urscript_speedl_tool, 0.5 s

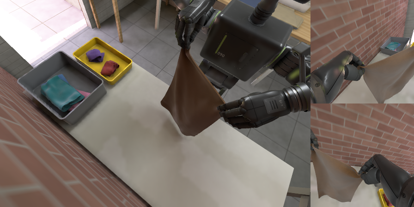R 140 371 399, 0 90 -43, -83 -24 -50, 0, tips 9 47 121, 18 51 124, 3 57 126, -12 46 120, -28 51 109. L 232 388 174, -34 91 23, 89 23 40, 0, tips 14 -49 121, 19 -59 126, 3 -52 123, -12 -50 122, -27 -52 109. Base. Camera 892, 6 90 42, 100 -7 0

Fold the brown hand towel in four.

speedl(in_tool([-0.004, -0.011, 0.004, -0.05, 0.01, 0.07]), a=5) # right
rq_move(255) # right
set_thumb([0.000, 0.000, 0.000]) # right
set_index([0.000, 0.000, 0.000]) # right
set_middle([0.000, 0.000, 0.000]) # right
set_ring([0.000, 0.000, 0.000]) # right
set_little([0.000, 0.000, 0.000]) # right
speedl(in_tool([0.010, 0.001, -0.021, 0.04, -0.09, -0.01]), a=5) # left
rq_move(255) # left
set_thumb([0.000, 0.000, 0.000]) # left
set_index([0.000, 0.000, 0.000]) # left
set_middle([0.000, 0.000, 0.000]) # left
set_ring([0.000, 0.000, 0.000]) # left
set_little([0.000, 0.000, 0.000]) # left
set_base([0.000, 0.000, 0.000])
